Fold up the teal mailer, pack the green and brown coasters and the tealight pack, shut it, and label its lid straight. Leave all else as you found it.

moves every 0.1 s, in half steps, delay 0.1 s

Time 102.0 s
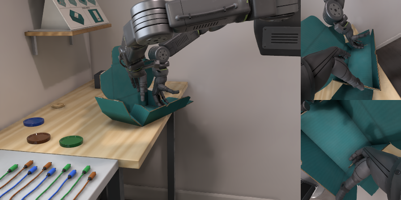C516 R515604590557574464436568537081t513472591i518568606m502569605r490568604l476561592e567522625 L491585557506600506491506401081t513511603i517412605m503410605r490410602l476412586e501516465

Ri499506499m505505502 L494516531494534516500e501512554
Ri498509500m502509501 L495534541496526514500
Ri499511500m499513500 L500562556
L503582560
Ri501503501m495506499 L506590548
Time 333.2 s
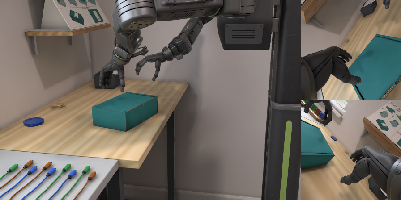C516 R493580615459591495409459491060t513503605i518576605m503575606r489576602l477578591e565517678 L466578557499600500573500432060t513497604i518424605m503424605r489424602l477423591e490507470

hold
hold
hold
R502500500
hold
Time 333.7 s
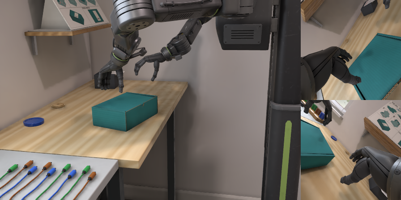C516 R492580614460591496409459490060t513503605i518576605m503575606r489576602l477578591e565517678 L465579556500600500573500432060t513497604i518424605m503424605r489424602l477423591e490507470

hold
hold
Re518524500
Re532540500
Re542550498
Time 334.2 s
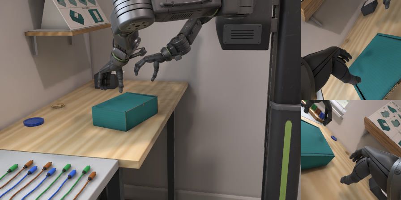C516 R492580614460591496409460490060t513503605i518576605m503575606r489576602l477578591e566518678 L465579556500600500573500432060t513497604i518424605m503424605r489424602l477423591e490507470

Re540548495
Re539548493
Re537548491
Re537548489
Re536550485
